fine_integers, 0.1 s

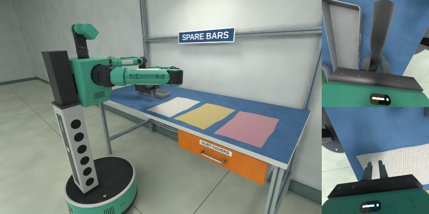R 475 -213 894, 0 0 -100, 100 -3 0, 20. L 586 23 954, 1 0 -100, -100 2 -1, 27. Base. Camera -477 -1220 1332, 67 65 -36, 68 -73 -5
47529,-21324,89355,22530,21882,32,1980,58551,2310,95407,-21967,22421,-76,2734,0,0,0

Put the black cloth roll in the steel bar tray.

47496,-21344,89338,22533,21884,34,1980,61358,2806,95460,-21877,22344,-238,1792,-26,-21,1
